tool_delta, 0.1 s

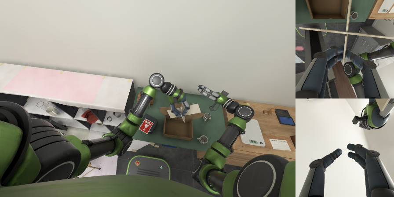R 303 552 399, -86 -20 47, -27 -60 -75, 12, tips 0 -15 145, 12 14 147, -12 14 146. L 187 610 268, 37 80 -48, 89 -45 -6, 0, tips 0 8 145, 12 -7 146, -12 -7 146. Base. Camera 984, 0 86 51, 100 0 0

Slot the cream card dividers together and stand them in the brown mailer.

R500499500500500500501t500500500i500500500m500500500 L501486578524518500500t500486493i500511495m500512494 B500500500
